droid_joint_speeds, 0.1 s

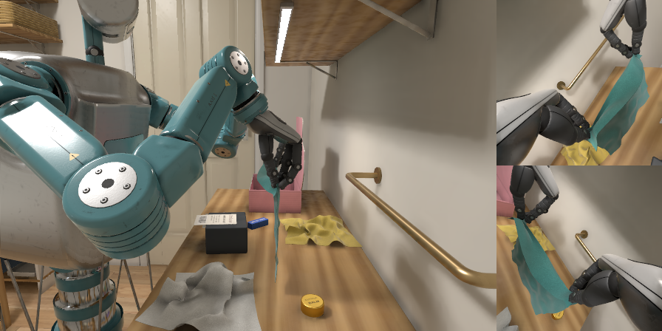R joints 67 31 -42 120 47 -102 42, 503 -123 242, 0 0 -100, 95 32 0, 0, tips 15 40 125, 22 52 126, 4 49 126. L joints 68 22 -45 118 41 -106 44, 503 79 242, 0 0 -100, -95 31 0, 0, tips 14 -36 125, 22 -49 125, 4 -47 125. Torso joints 259. Base. Camera 480 -686 378, -6 98 -19, 100 6 0

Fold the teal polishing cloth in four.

[0.00, 0.00, 0.00, 0.00, 0.00, 0.00, 0.00, 1.00, 0.000, 0.000, 0.000, 0.000, 0.000, 0.000, 0.000, 0.000, 0.000, 0.00, 0.00, 0.00, 0.00, 0.00, 0.00, 0.00, 1.00, 0.000, 0.000, 0.000, 0.000, 0.000, 0.000, 0.000, 0.000, 0.000, 0.000, 0.000, 0.000, 0.00]
